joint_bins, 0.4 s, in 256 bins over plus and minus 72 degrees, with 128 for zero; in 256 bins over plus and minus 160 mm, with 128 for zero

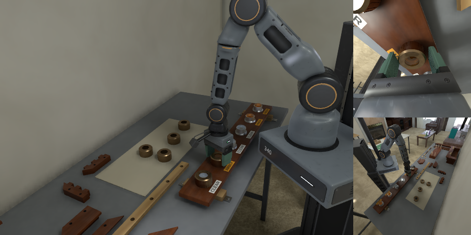R joints 39 35 136 1 8 122, 289 -186 869, 0 0 -100, 31 -95 0, 70. Torso joints 587. Base. Camera 705 584 1474, -29 -85 -45, -93 36 -6

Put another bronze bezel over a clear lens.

130 124 114 127 146 84 192 128 128 128 128
